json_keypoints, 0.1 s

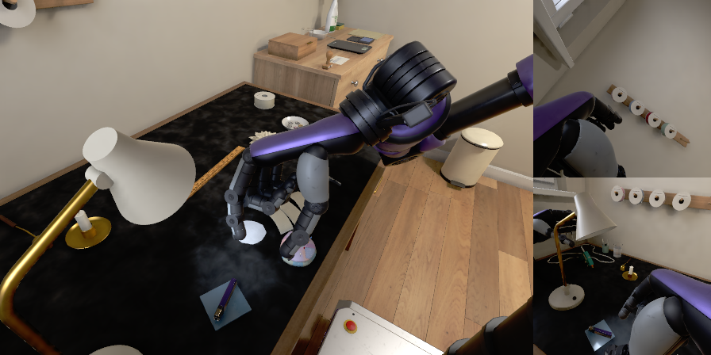R 496 156 148, -7 46 -88, 98 18 1, 39, tips 26 37 218, 27 128 219, 11 76 130, -18 70 116, -37 68 104. L 756 537 257, 45 -89 -9, -83 -38 -41, 168, tips 26 18 216, 37 -182 218, 7 -183 219, -22 -184 213, -49 -181 180. Camera 340 431 542, 39 -67 -64, -84 -54 5
{"right": {"points": [504.2, 100.3, 254.4, 466.9, 150.6, 148.0, 524.5, 160.9, 148.7], "thumb": [26.0, 36.9, 217.5], "index": [26.5, 127.5, 219.5], "middle": [11.1, 75.8, 130.0], "ring": [-17.8, 70.3, 115.6], "little": [-37.3, 68.5, 103.7]}, "left": {"points": [702.2, 643.2, 268.3, 678.0, 501.3, 218.2, 834.1, 571.9, 295.7], "thumb": [26.3, 18.5, 216.2], "index": [36.9, -182.3, 218.3], "middle": [7.0, -182.9, 219.3], "ring": [-21.9, -183.9, 212.8], "little": [-49.1, -180.8, 180.0]}}

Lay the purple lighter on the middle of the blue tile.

{"done": true}
